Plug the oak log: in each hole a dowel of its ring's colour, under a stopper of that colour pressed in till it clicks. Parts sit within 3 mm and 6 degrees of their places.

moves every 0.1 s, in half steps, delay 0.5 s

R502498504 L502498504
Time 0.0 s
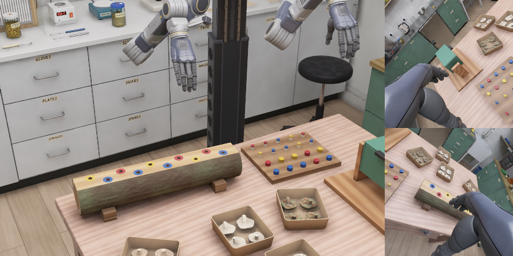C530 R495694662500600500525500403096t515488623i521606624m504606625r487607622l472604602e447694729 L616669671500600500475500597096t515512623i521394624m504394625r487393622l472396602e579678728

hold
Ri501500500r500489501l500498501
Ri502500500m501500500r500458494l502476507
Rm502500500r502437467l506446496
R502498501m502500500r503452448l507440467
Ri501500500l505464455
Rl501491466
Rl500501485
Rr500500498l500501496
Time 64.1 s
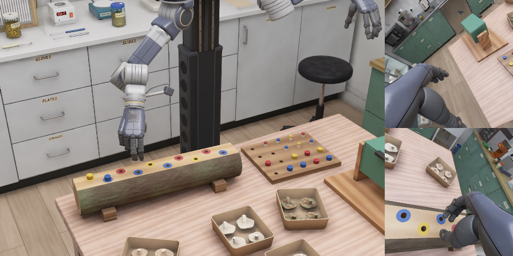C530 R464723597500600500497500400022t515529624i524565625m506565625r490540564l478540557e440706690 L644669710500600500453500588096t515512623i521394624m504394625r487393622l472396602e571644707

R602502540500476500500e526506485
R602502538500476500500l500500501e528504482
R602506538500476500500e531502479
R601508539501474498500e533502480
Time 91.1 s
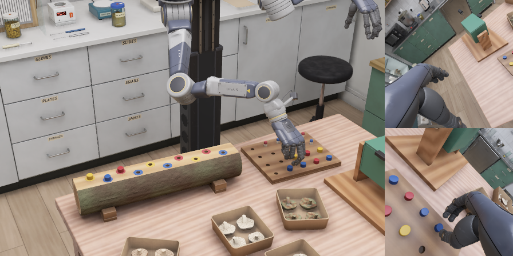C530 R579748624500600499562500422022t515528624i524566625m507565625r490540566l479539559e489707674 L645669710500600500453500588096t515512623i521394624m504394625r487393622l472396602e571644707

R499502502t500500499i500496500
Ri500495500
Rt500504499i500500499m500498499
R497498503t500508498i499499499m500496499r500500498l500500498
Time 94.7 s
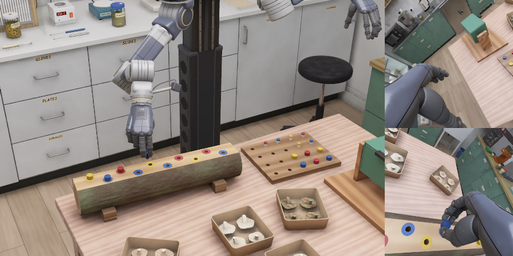C530 R461718590500600500499500400011t516533624i524559625m506561625r490542558l478541552e441700684 L644669710500600500453500588096t515512623i521394624m504394625r487393622l472396602e571644707

R502500501
R502498501
hold
hold
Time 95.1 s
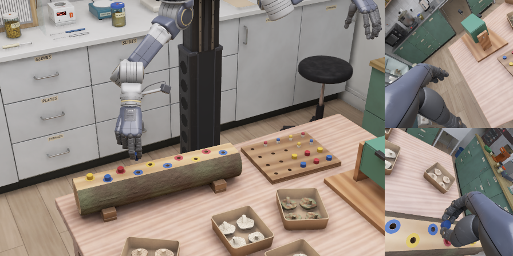C530 R457718589500600500499500400011t515533624i524558625m506560625r490542557l478541552e441700684 L644669710500600500453500588096t515512623i521394624m504394625r487393622l472396602e571644707

hold
Ri500498500
hold
R502498504
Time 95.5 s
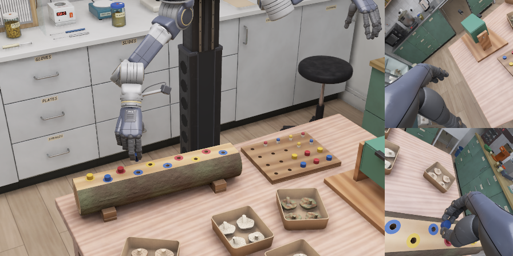C530 R457719589500600500498500400011t515533624i524558625m506560625r490542557l478541552e441700684 L644669710500600500453500588096t515512623i521394624m504394625r487393622l472396602e571644707

hold
R502498504
hold
Rt499504500i500499500r500500501
R502500504l501499501
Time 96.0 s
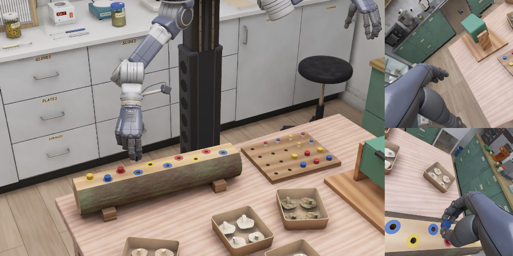C530 R457719589500600500498500400011t515533624i524559625m506561625r490542557l478541552e441700684 L644669710500600500453500588096t515512623i521394624m504394625r487393622l472396602e571644707

R502516504t499504499r500500501
R503532503r500500501l501499501
R503538503
R502534504
R500528503
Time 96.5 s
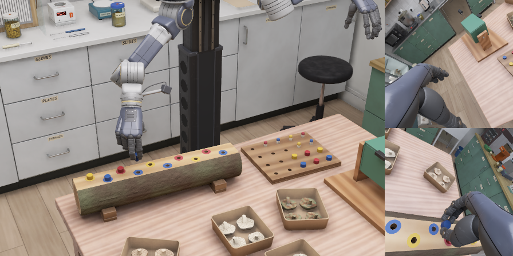C530 R458719589500600500498500400012t515532625i524559625m506560625r490542558l478541552e441700684 L644669710500600500453500588096t515512623i521394624m504394625r487393622l472396602e571644707

R500522503
R502518504
R500512503t501505499m500497499r500500501l500500501
R500506503
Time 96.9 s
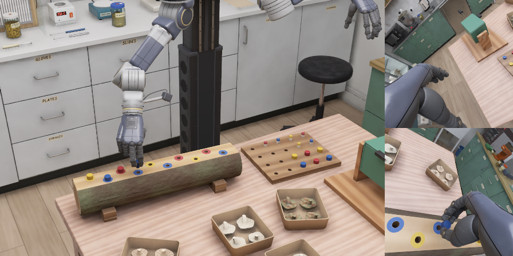C530 R458727589500600500498500400012t515532624i524558625m506560625r490542559l479540553e443704686 L644669710500600500453500588096t515512623i521394624m504394625r487393622l472396602e571644707

hold
hold
R502498501t500502499m500498499
R502496501t499500500i500499500m500499500
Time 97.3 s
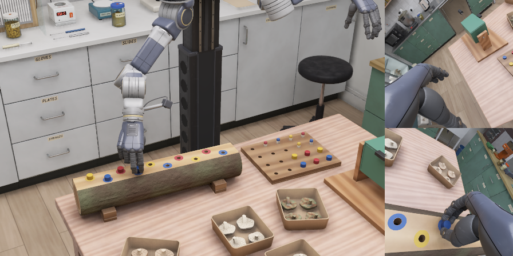C530 R458731589500600500498500400012t515532624i524558625m506561625r490542559l479540554e443706688 L644669710500600500453500588096t515512623i521394624m504394625r487393622l472396602e571644707

R500494503t500499500i500502500m500502500
R500492503t500497500i500503500m500503500
R500486503t500496500i500505500m500504500
R502482501i500506500
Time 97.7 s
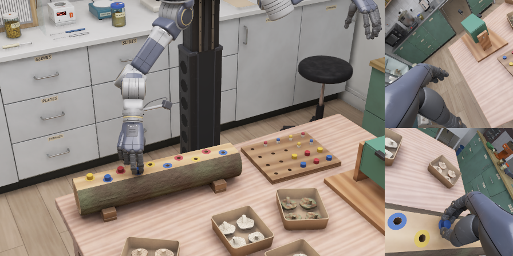C530 R458731589500600500498500400012t515532624i524559625m506561625r490542560l478540554e444706687 L644669710500600500453500588096t515512623i521394624m504394625r487393622l472396602e571644707

R501482493r500500502l500500502
R500484484l500500503
R500492482r500500502e498480480
R500500482r500500502
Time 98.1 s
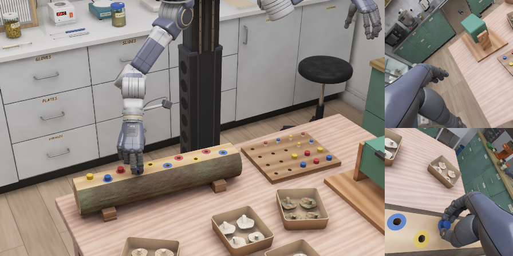C530 R458730589500600500498500400018t515529624i524562626m506564625r490542560l478540554e443705687 L644669710500600500453500588096t515512623i521394624m504394625r487393622l472396602e571644707

R499508489r500500502l500500502
R500512497r500500502
R500518503
R500526506t500501500r500499501l501499501
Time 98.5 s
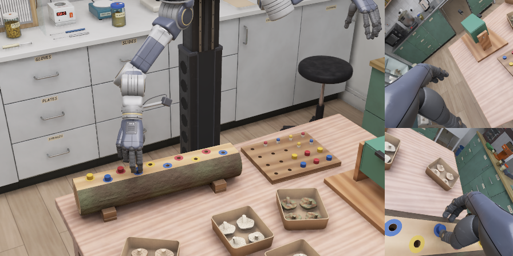C530 R458727585500600500498500400023t515528625i524566626m506565625r490542562l478540557e443702684 L644669710500600500453500588096t515512623i521394624m504394625r487393622l472396602e571644707

R500534503r500499501
R499540502
R497542500r500499501
hold
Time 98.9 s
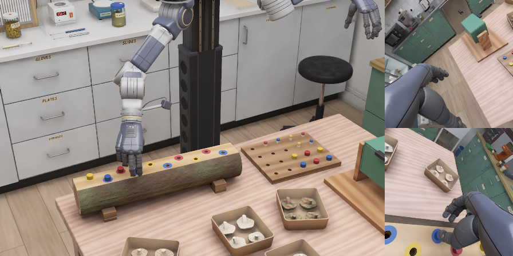C530 R458728584500600500499500400023t515527624i524566626m506565625r490542564l478540559e444701683 L644669711500600500453500588096t515512623i521394624m504394625r487393622l472396602e571644707

hold
R497520503
R502500504t501503501i500496500m500497500
R516478512t501501501i499498500m500499500
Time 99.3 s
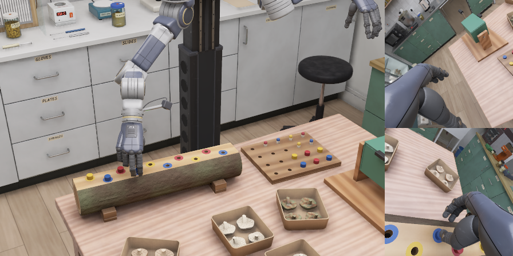C530 R458729584500600499499499400023t514528624i524566626m506565625r490540565l479539559e444701683 L645669711500600500453500588096t515512623i521394624m504394625r487393622l472396602e571644707

R540462527497498500500t501505499i499497499m500497499r500500499l500500499
R564464545497494500500t501508498i499495499m500495499r500500497l500500497e502510510
R585478557497492500500t500501500i500501500m501500500r500500501l500500501e507516511
R592492558500490500500t500502500i500499500m501500500r500500501l500500501
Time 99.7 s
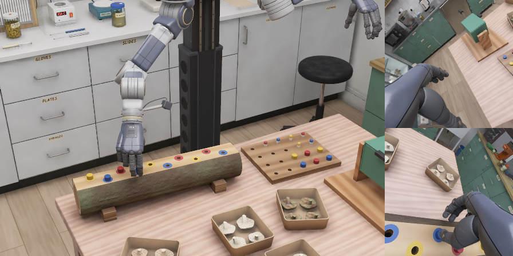C530 R458729584500600501499501400021t514528624i524565626m506565625r490540566l479539559e444701682 L645669710500600500453500588096t515512623i521394624m504394625r487393622l472396602e571644707

R593500554500488500500t500497501i501501501m500501501
R592500553500484500500
R592500553503482500500e518514500
R592500555503480500500e518510497
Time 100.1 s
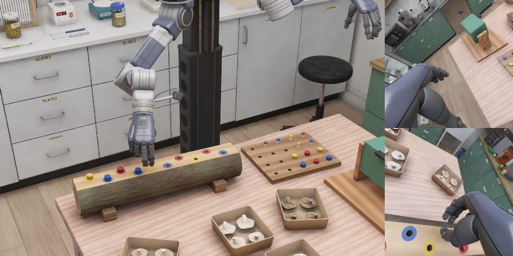C530 R471723592500600499502499400011t515534624i523561625m506561625r490540564l478539558e445704685 L644669710500600500453500588096t515512623i521394624m504394625r487393622l472396602e571644707

R594498557500480500500e521510497
R594498557500478500500e524510494
R592502555501476498500e526508491
R592502553500476500500e528506489
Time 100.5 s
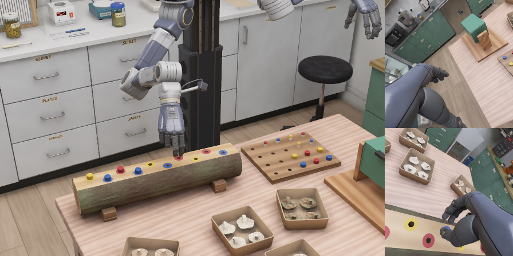C530 R492723603500600500514500401015t515532624i524562626m506562626r490540566l478539559e449709686 L644669710500600500453500588096t515512623i521394624m504394625r487393622l472396602e571644707

R592502555500476500500e530502486
R592504555501476498500e531502485
R592504555500476500500e534500482
R592506555500476500500e537498482
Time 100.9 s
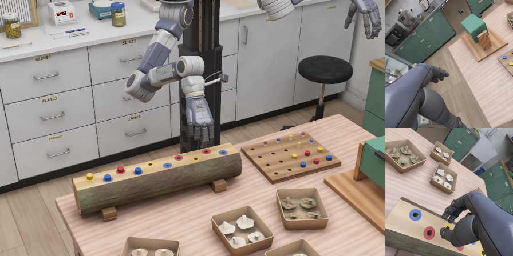C530 R513723615500600500530500405015t515532624i524562626m506562626r490540566l478539559e454711685 L644669710500600500453500588096t515512623i521394624m504394625r487393622l472396602e571644707

R592506555500476500500e540498481
R591508554500478500500e544496482
R591510554501478498500e547496482
R591512554501480498500e548496484
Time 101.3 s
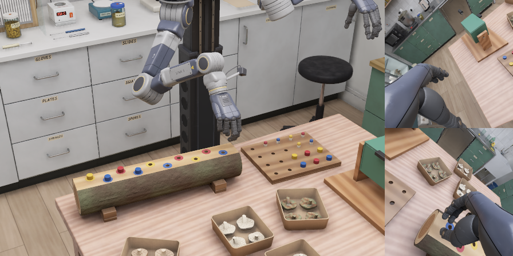C530 R533724627500600500547500412015t515532624i524562626m506562626r490540566l478539559e461712682 L644669710500600500453500588096t515512623i521394624m504394625r487393622l472396602e571644707

R591516554498482499500e553494485
R589518553498484499500
R589522553500486500500
R586530553500488500500
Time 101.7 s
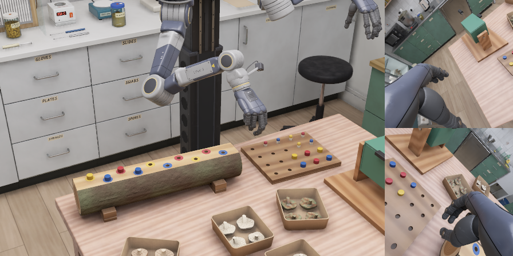C530 R554726639499600500562500422015t515532624i524562626m506562626r490540566l478539559e471711678 L644669710500600500453500588096t515512623i521394624m504394625r487393622l472396602e571644707

R583538550500490497500
R569548543500494497500e544502507
R551554533500496500500
R530548518
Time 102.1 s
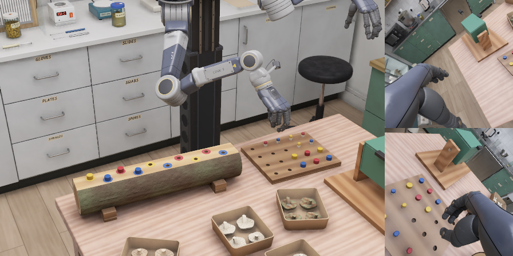C530 R574731650499600500572501430015t515532624i524562626m506562626r490540566l478539559e483710675 L644669710500600500453500588096t515512623i521394624m504394625r488393622l472396602e571644707

R511538509
R500520503
hold
hold
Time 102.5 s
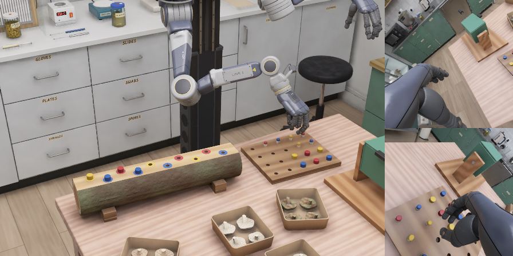C530 R590741659499600500575501434015t515532624i524562626m506562626r490540566l478539559e494710677 L645669710500600500453500588096t515512623i521394624m504394625r487393622l472396602e571644707

hold
hold
hold
R497500500
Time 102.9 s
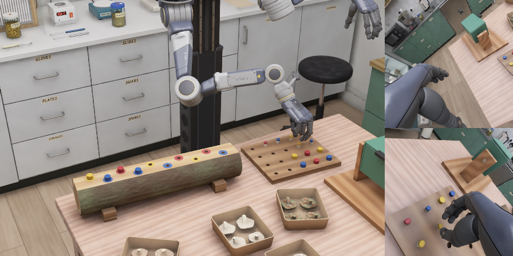C530 R592746660499600500575500434015t515532624i524562626m506562626r490540566l478539559e495712678 L645669710500600500453500588096t515512623i521394624m504394625r487393622l472396602e571644708

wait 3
R496516502
R495534503t500505500i500494500m500495500
R497534503m500494500
R499526502t500505500i499493500m500494500
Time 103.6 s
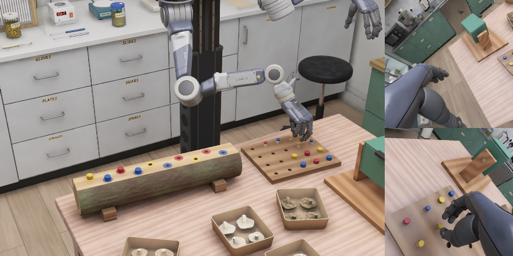C530 R591747660500600500575500434015t515532624i524562626m506562626r490540566l478539559e494712678 L645669710500600500453500588096t515512623i521394624m504394625r487393622l472396602e571644707

Rt500505500i499493500m500494500
R497504503t500502499i499497499m500498499
Rt500506498i499495498m500497498r500500499l501500499
Rt500508497i499495497r500500497l501500497
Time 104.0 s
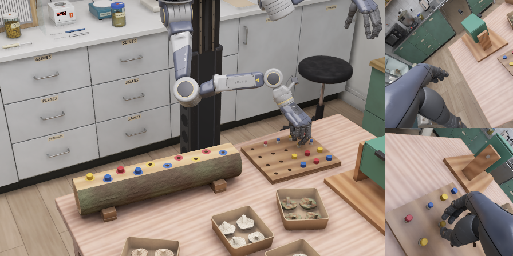C530 R591752660499600500575500434007t515535625i524558626m506558626r490540566l478539559e493714680 L645669710500600500453500588096t515512623i521394624m504394625r487393622l472396602e571644707

Rt501509497i499497497
R499498502t501510497i499494497m500495498r500500497l501500497
R499486502t501509498r500500497
R499468502l500500498
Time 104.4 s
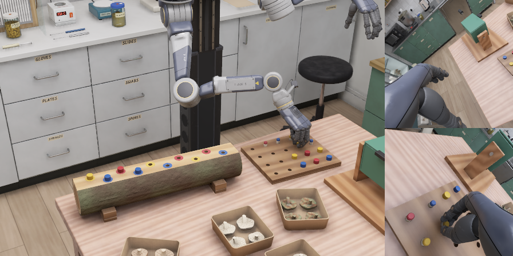C530 R591754660500600500575500434004t515535625i524554627m506555626r490540565l478539559e493715681 L645669710500600500453500588096t515512623i521394624m504394625r487393622l472396602e571644707

R497444500m499494498r500501497l500501498e504480480
R491424498e504472474
R471414488500502500500e491474474
R449416477500506500500r500501499l500501499e474480478
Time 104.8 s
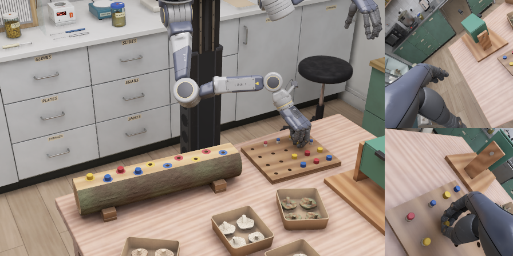C530 R591753660500600500575500434003t515537624i525555626m507556626r490540561l479539555e493715681 L645669710500600500453500588096t515512623i521394624m504394625r487393622l472396602e571644707

R430430468500508500500e461488485
R418444464500510500500e450494491
R410458460500514500500r499501499e446500498
R407466457500518500500e445502503
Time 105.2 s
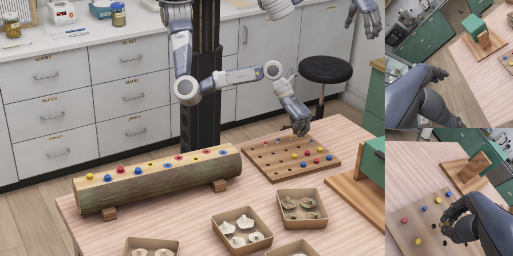C530 R588738659500600500575500434002t515537625i525554626m506555626r490541559l479540553e493710676 L645669710500600500453500588096t515512623i521394624m504394625r487393622l472396602e571644707

R406472456502520501500
R406476456502522501500
R405482458500522500500
R405484458499524502500e450502515
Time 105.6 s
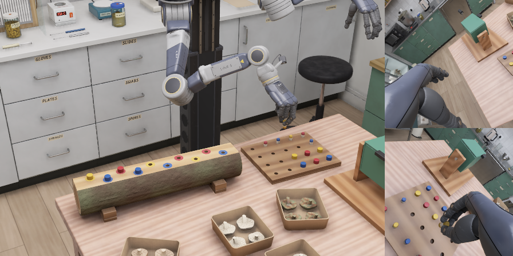C530 R571725650500600500569499428002t515537625i525554626m506555626r490542558l479541553e482709674 L644669710500600500453500588096t515512623i521394624m504394625r487393622l472396602e571644707

R406486456499526502500e453498515
R404490455502526501500e457502516
R403492456502526501500e460504519
R403492456499526502500e463502518
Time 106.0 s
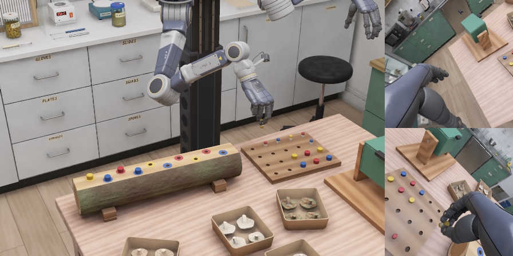C530 R550720640501600500556500417002t515537625i525554626m506555626r490542558l478541553e470711678 L645669710500600500453500588096t515512623i521394624m504394625r487393622l472396602e571644707

R406492456499526502500e466500518
R406494456500524500500e467498517
R403496456500522500500e469496515
R403496456499522502500e471496515
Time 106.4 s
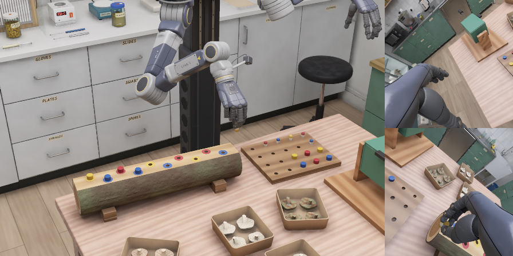C530 R528718630500600501539500408002t515537625i525554626m506555626r490542558l478541553e460711682 L644669710500600500453500588096t515512623i521394624m504394625r487393622l472396602e571644707

R406498456499520502500e474492512
R406498456499518502500e474490509
R405498458500516500500
R405498458500512500500
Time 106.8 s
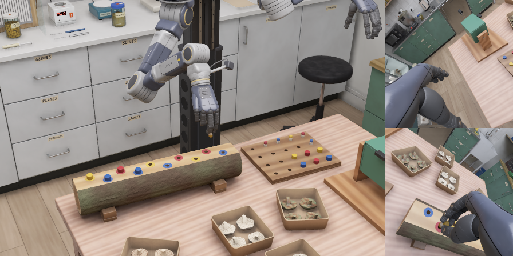C530 R507717620501600500521500402002t515537625i525554626m506555626r490542558l478541553e452711686 L644669710500600500453500588096t515512623i521394624m504394625r487393622l472396602e571644707

R412498459499508502500t502509497
R422498465499506502500
R443496475e483484498
R462496486e487486500
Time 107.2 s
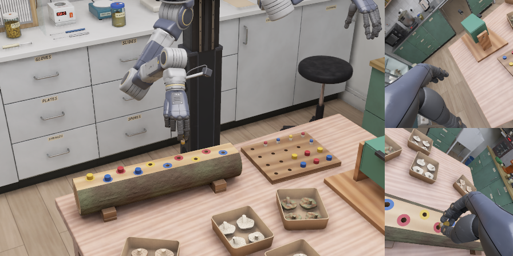C530 R485717609500600500507500400002t515537625i525554626m506555626r490542558l478541553e446709689 L644669710500600500453500588096t515512623i521394624m504394625r487393622l472396602e571644707

R483500496e494496500
R497502500
R500502503
hold
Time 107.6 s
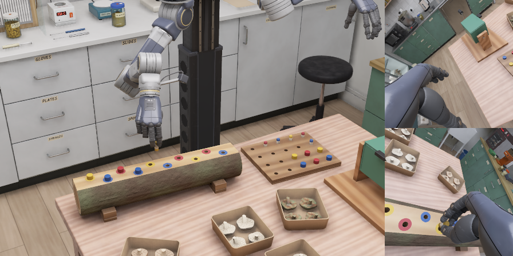C530 R468717601500600500502500400002t516537625i525554626m506554626r490542558l478541553e442706689 L644669710500600500453500588096t515512623i521394624m504394625r487393622l472396602e571644707

hold
hold
hold
hold
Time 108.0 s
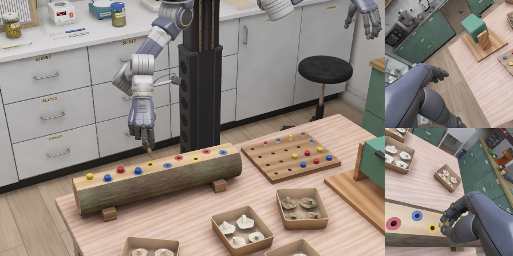C530 R465717600500600500503500400002t516537625i525554626m506554626r490542558l478541553e441706689 L644669710500600500453500588096t515512623i521394624m504394625r487393622l472396602e571644707

R503498503
R505498504
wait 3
R500516503
R499534502
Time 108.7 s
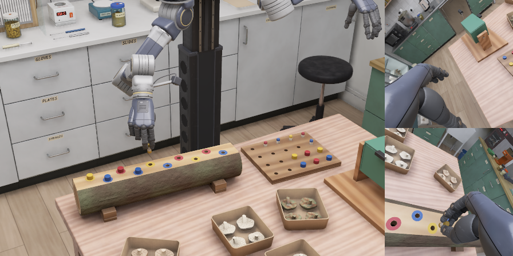C530 R466717600500600500502500400002t516537625i525554626m506554626r490542558l478541553e441706689 L644669710500600500453500588096t515512623i521394624m504394625r487393622l472396602e571644707

R499540502
R500534503
R500526503
R500518503
R503516503
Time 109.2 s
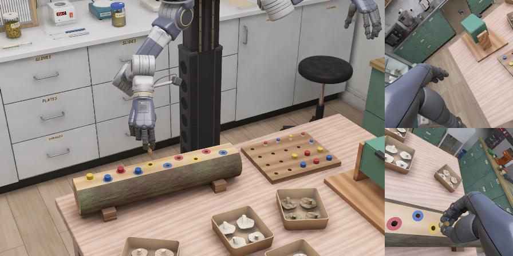C530 R466720600500600500502500400002t516537625i525554626m506554626r490542558l478541553e442708691 L644669710500600500453500588096t515512623i521394624m504394625r487393622l472396602e571644707

R503512503
R500506503
R500500503
hold
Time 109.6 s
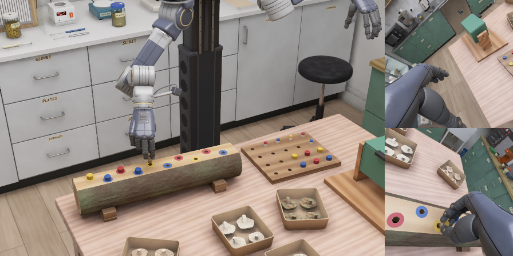C530 R465727600500600500502500400002t516537625i525554626m506554626r490542558l478541553e444711693 L644669710500600500453500588096t515512623i521394624m504394625r487393622l472396602e571644707

Rt500509498i498494498
R500498503
R500504503
R500508503t500507498i498496499m500497499
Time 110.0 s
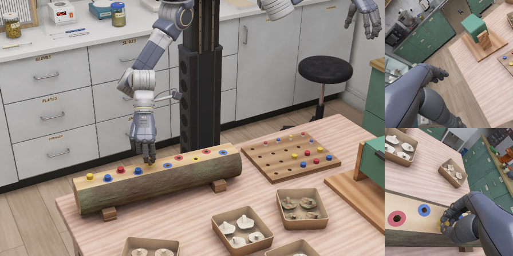C530 R465730600500600500502500400002t516537625i525554626m506554626r490542558l478541553e444712694 L644669710500600500453500588096t515512623i521394624m504394625r487393622l472396602e571644707

R500508503t500502499i500499499m500499499
R500504503t500499500i500501500m500501500
R500498503t500498500i500502500m500502500
R502492504t500497500i500503500m500503500
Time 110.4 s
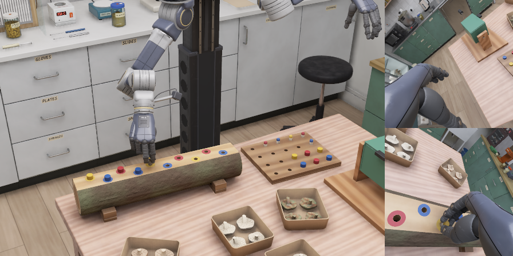C530 R465730600500600500502500400002t516537625i525554626m506554626r490542558l478541553e444712694 L644669710500600500453500588096t515512623i521394624m504394625r487393622l472396602e571644707

R505476504t500496500i500504500m500504500
R510462506t500498499i500504499r500500502l500500502e490482487
R537460516t500494499i499508499m500508499r500500503
R564468526500498500500r500500504l501498503
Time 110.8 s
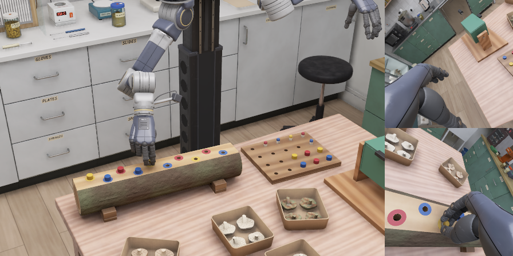C530 R465732600500600500502500400005t516536625i525556626m506556626r490542558l478541553e445712694 L644669710500600500453500588096t515512623i521394624m504394625r487393622l472396602e571644707

R586482532500494500500r500500503l501498503
R596492535500490500500t500499500l500499504
R598496537500488500500r500500502l500500503e523506488
R597498538500486500500r500500502e522502487
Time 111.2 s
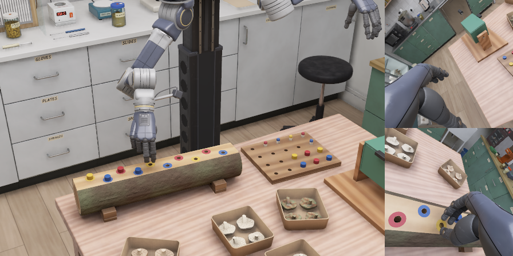C530 R467726601500600500502500400013t515532624i525560626m506560626r490542559l478541554e444710692 L644669710500600500453500588096t515512623i521394624m504394625r487393622l472396602e571644707

R595498537500482500500l501500501e524502484
R596500535501480498500r500499501e527502481
R598500537501478498500r500499501e528500479
R598500537500478500500e531498479
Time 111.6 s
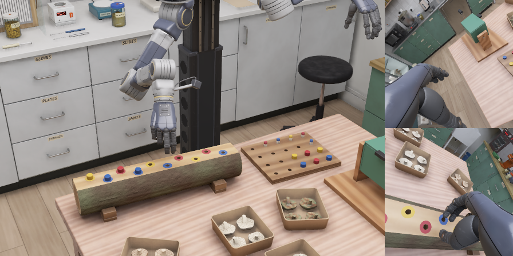C530 R486723607500600500508500400023t515528624i524566625m506566625r490542563l478539558e449712690 L644669710500600500453500588096t515512623i521394624m504394625r487393622l472396602e571644707

R595502537500478500500r500499501e532498478
R595504537500476500500e535496477
R595504537500476500500e538494477
R596506535498476499500e539492476
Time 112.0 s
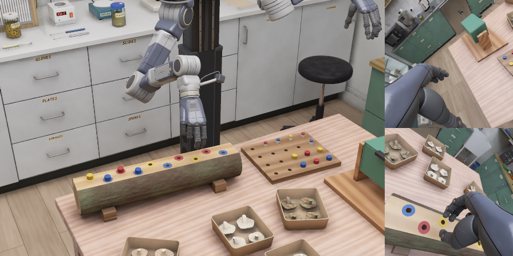C530 R508723615500600500522500402023t515528624i524566625m506566625r490541565l479539559e455712686 L644669710500600500453500588096t515512623i521394624m504394625r487393622l472396602e571644707

R596508535498476499500
R595510537500476500500
R595512537501478498500
R593516535501480498500
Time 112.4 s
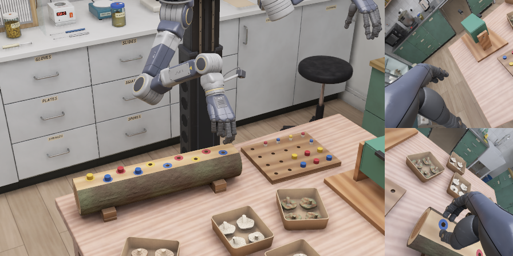C530 R529724622499600500539500408023t515528624i524566625m506566625r490540566l479539559e462711681 L644669710500600500453500588096t515512623i521394624m504394625r487393622l472396602e571644707

R592520534498482499500e551488483
R592526534498484499500e551488486
R589534534498488499500e555494494
R582542533500490500500e554498502
